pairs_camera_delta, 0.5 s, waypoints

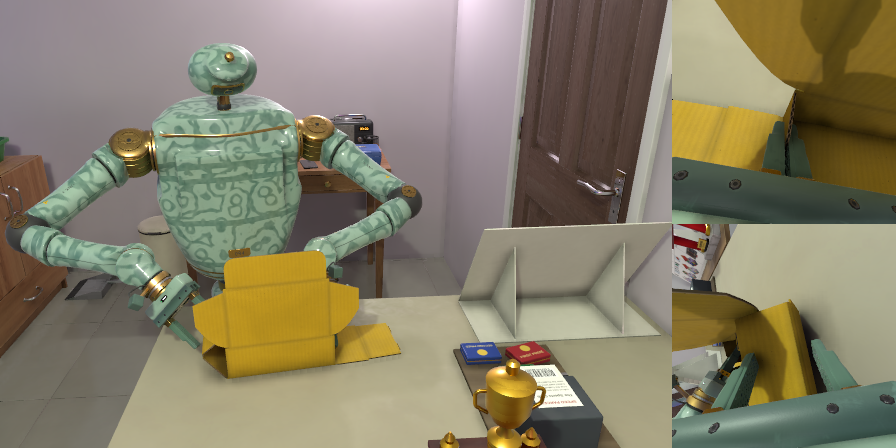R -279 228 1149, 73 68 -7, -67 73 15, 63. L -9 258 1182, 14 90 -42, -99 8 -15, 2. Base. Camera 1490, -2 -93 -37

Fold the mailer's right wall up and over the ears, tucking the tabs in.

R: position x=+47 y=+3 z=+3 rotation rx=-7.2 ry=+3.5 rz=+6.3 grip=-10 | L: position x=+0 y=+11 z=+6 rotation rx=-1.2 ry=+0.0 rz=-0.3 grip=-2 | base forward=+0 left=+0 turn_left=+0.0
